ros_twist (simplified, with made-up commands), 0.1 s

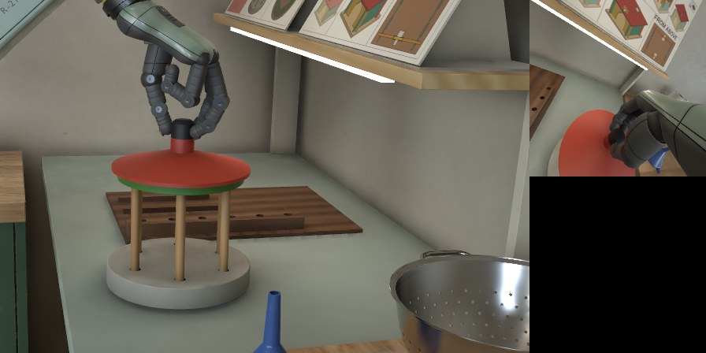R 501 -187 228, 1 0 -100, 67 -74 1, 20, tips 12 37 147, 32 73 149, 9 79 149, -13 52 67. Base. Camera -93 -1070 436, 62 74 -25, 77 -63 5

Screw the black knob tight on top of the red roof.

twist: {linear: {x: -0.006, y: -0.004, z: 0.009}, angular: {x: 0.03, y: -0.04, z: -0.87}}
gripper: {position: 0.005}
thumb: {thumb_x: 0.016, thumb_y: 0.002, thumb_z: -0.002}
index: {index_x: 0.000, index_y: 0.000, index_z: 0.000}
middle: {middle_x: 0.000, middle_y: 0.000, middle_z: 0.000}
ring: {ring_x: 0.000, ring_y: 0.000, ring_z: 0.000}
cmd_vel: {linear: {x: 0.000, y: 0.000}, angular: {z: 0.00}}
